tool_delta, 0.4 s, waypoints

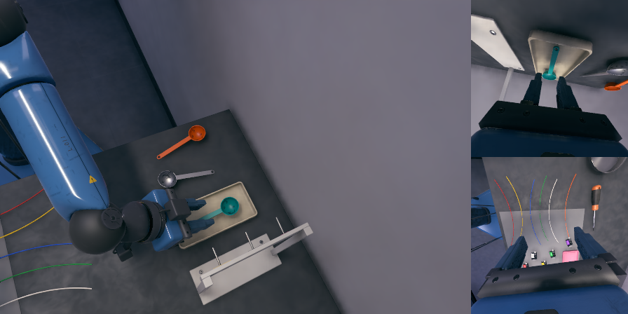R -348 437 16, 18 98 -3, 57 -13 -81, 94. L 24 628 168, 68 68 29, -42 3 91, 32. Base. Camera 682, 13 89 43, 99 -15 0

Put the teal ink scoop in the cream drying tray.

R500499499500500500500 L477507426524499508500 B500500500
